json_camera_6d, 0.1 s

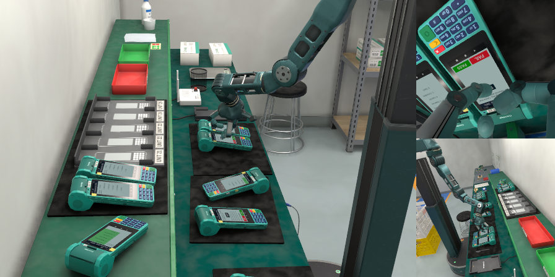R 60 -13 1937, -21 80 56, -82 17 -55, 10, tips 0 1 151, 17 10 113, -17 10 113. Base. Camera 906, 3 -90 -44
{"arm": {"position": [0.060, -0.013, 1.937], "rotation": [0.537, 0.572, -0.620, -0.818, 0.171, -0.549], "gripper": 0.010, "thumb": [0.000, 0.001, 0.151], "index": [0.017, 0.010, 0.113], "middle": [-0.017, 0.010, 0.113]}, "base": [0.000, 0.000, 0.000]}

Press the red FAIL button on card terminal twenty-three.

{"arm": {"position": [0.059, -0.011, 1.937], "rotation": [0.535, 0.573, -0.621, -0.819, 0.171, -0.548], "gripper": 0.009, "thumb": [0.000, 0.000, 0.153], "index": [0.017, 0.010, 0.113], "middle": [-0.017, 0.010, 0.113]}, "base": [0.000, 0.000, 0.000]}
